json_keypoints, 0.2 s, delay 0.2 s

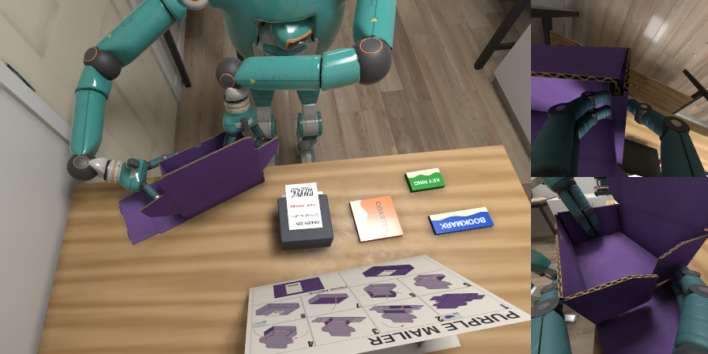R 538 -305 23, 2 91 -41, 100 -2 0, 126, tips 0 -82 142, 12 81 143, -12 81 143. L 469 -120 31, 36 4 -93, -40 91 -11, 19, tips 0 17 143, 12 -20 145, -12 -18 145. Base. Camera 921 -18 789, -45 -6 -89, 1 100 -8
{"right": {"points": [535.9, -414.6, 72.4, 465.4, -303.6, 23.0, 611.5, -306.9, 23.3], "thumb": [0.0, -82.3, 141.7], "index": [11.5, 81.0, 142.8], "middle": [-11.5, 81.0, 142.7]}, "left": {"points": [426.6, -124.4, 142.8, 461.5, -101.8, 28.6, 477.2, -137.4, 33.0], "thumb": [0.0, 17.2, 143.4], "index": [11.5, -20.2, 144.9], "middle": [-11.5, -17.8, 145.0]}, "base": [0.0, 0.0, 0.000]}

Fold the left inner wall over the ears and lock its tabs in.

{"right": {"points": [536.0, -414.2, 72.4, 465.5, -303.3, 22.9, 611.6, -306.5, 23.2], "thumb": [0.0, -82.2, 141.7], "index": [11.5, 80.6, 143.1], "middle": [-11.5, 81.2, 143.0]}, "left": {"points": [424.1, -116.6, 142.1, 463.8, -105.8, 28.8, 472.6, -126.2, 32.1], "thumb": [0.0, 5.0, 139.4], "index": [11.5, -9.8, 143.1], "middle": [-11.5, -6.8, 141.9]}, "base": [0.0, -0.1, 0.000]}
